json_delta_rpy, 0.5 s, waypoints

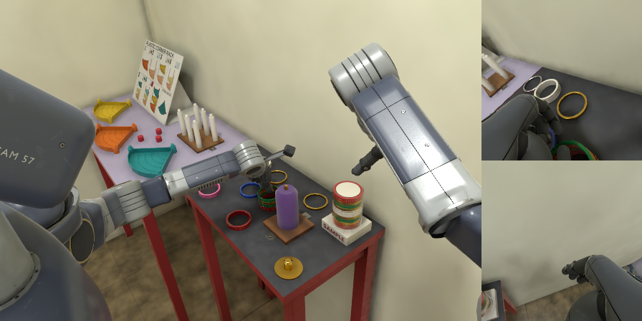R 573 -53 319, 11 36 -93, 63 -75 -21, 96, tips 15 -12 123, 21 106 124, 4 106 125, -13 107 122, -28 104 102. L 653 358 38, 20 -7 -98, -59 -81 -6, 7, tips 17 -31 106, 18 -62 108, 6 -44 73, -9 -39 63, -21 -39 58. Base. Camera 80 -298 718, 49 67 -55, 75 -65 -12

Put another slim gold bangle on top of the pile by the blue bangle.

{"right": {"position": {"x": 0.1, "y": -0.8, "z": 0.0}}, "left": {"position": {"x": 88.2, "y": -96.9, "z": -12.0}, "rotation": {"roll": 1.8, "pitch": 8.5, "yaw": -7.6}, "thumb": {"thumb_x": 0.1, "thumb_y": -0.5, "thumb_z": 0.1}, "index": {"index_x": 0.0, "index_y": 0.0, "index_z": -0.1}, "middle": {"middle_x": 0.0, "middle_y": -0.2, "middle_z": 0.1}, "ring": {"ring_x": 0.0, "ring_y": -0.5, "ring_z": 2.0}, "little": {"little_x": 0.5, "little_y": -0.2, "little_z": 1.4}}}
